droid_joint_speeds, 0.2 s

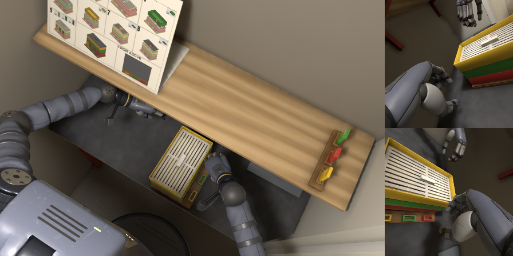R joints 17 40 -45 111 39 -49 -16, 462 -116 908, 23 -3 -97, 50 86 9, 34, tips 15 22 124, 21 72 125, 4 71 125, -13 72 121, -27 74 110. L joints 34 45 -58 77 117 -37 -78, 536 180 882, 14 -31 -94, -40 85 -34, 37, tips 15 -21 124, 21 -73 125, 4 -73 125, -13 -73 122, -28 -75 109. Torso joints 840. Base. Camera 160 -166 2115, 31 16 -94, 51 -86 3

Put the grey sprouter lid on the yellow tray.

[-0.24, 0.02, 0.29, -0.10, -0.38, 0.11, 0.45, 0.64, 0.000, 0.000, 0.000, 0.000, 0.000, 0.000, 0.000, 0.000, 0.000, 0.000, 0.000, 0.000, 0.000, 0.000, 0.000, 0.00, -0.01, 0.01, -0.02, 0.01, -0.02, -0.02, 0.61, 0.000, 0.000, 0.000, 0.000, 0.000, 0.000, 0.000, 0.000, 0.000, 0.000, 0.000, 0.000, 0.000, 0.000, 0.000, 0.000, 0.000, 0.000, 0.00]
